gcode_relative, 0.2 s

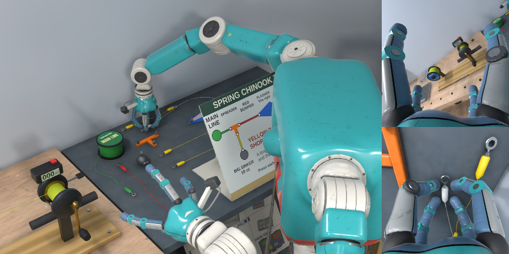R 513 -534 12, 0 -1 -100, 2 -100 1, 26, tips 0 -20 123, 20 0 123, 0 20 123, -20 0 123. L 394 322 431, 66 -75 -7, -74 -67 5, 126, tips 0 73 123, 73 0 123, 0 -73 123, -73 0 123. Base. Camera 278 1261 1258, 4 -82 -57, -100 -3 -3

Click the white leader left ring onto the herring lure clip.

T1 G91 G1 X0.0 Y1.1 Z-0.3 A0.0 B0.0 C0.0 S26.3
